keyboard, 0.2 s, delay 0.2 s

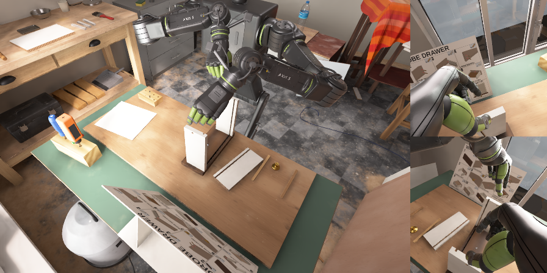R 90 462 691, 33 93 -18, -41 -3 -91, 21, tips 15 22 124, 15 72 125, 6 43 75, -10 40 66, -21 39 60. L -22 475 509, -36 91 21, 56 3 83, 22, tips 14 -21 124, 15 -73 126, 6 -43 74, -10 -40 66, -21 -39 59. Base. Camera 1594, 1 74 67, 100 -1 0

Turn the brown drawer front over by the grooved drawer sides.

R> d2 f18 w3 e2 l1 L> f13 w1 x1
